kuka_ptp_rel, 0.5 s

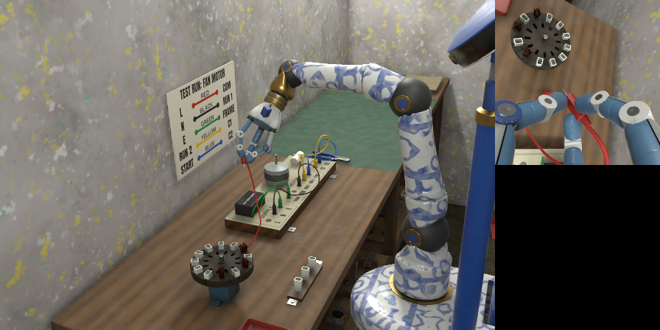R joints 24 5 14 87 41 77 -3, 520 71 317, 32 60 -73, 94 -29 17, 12, tips 0 -20 146, 10 0 143, -12 1 144. Torso joints 404. Base. Camera -85 1209 866, 42 -81 -41, -90 -44 -6

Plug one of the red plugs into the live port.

PTP_REL {A1 2.40, A2 -2.99, A3 -3.61, A4 17.07, A5 -9.02, A6 -24.60, A7 -21.41}
GRIP(0.0)
